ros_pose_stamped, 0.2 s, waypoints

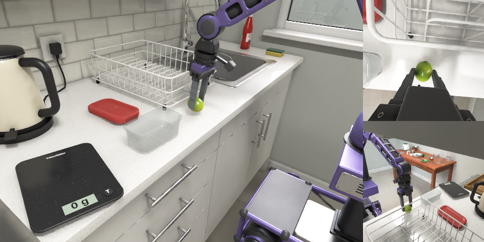R 519 174 43, 11 0 -99, 1 -100 0, 43. Camera 121 823 405, 50 -71 -50, -80 -59 5
pose: {position: {x: 0.5187, y: 0.1741, z: 0.0429}, orientation: {x: -0.999, y: -0.003, z: -0.054, w: 0.001}}
gripper: {position: 0.0431}

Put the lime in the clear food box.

pose: {position: {x: 0.5184, y: 0.1978, z: 0.0754}, orientation: {x: -0.999, y: -0.001, z: -0.047, w: 0.002}}
gripper: {position: 0.0370}
